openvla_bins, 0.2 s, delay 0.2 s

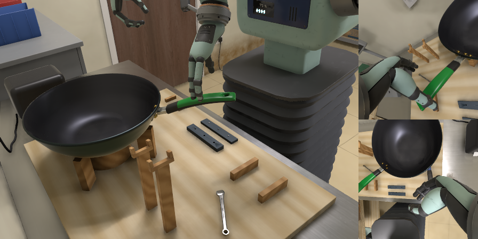R -96 -266 820, 86 51 -4, -45 79 43, 19, tips 13 24 104, 18 55 105, 4 55 105. L 51 -78 656, 14 77 62, 38 -62 69, 81, tips 13 11 103, 18 -89 104, 3 -90 105. Base. Camera 1397, -7 -83 -56

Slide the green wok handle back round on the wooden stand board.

128 128 128 128 128 128 60 128 128 128 128 128 128 128 128 128 129 139 139 128 127 127 184 128 120 128 128 136 128 128 135 128 128 128 128
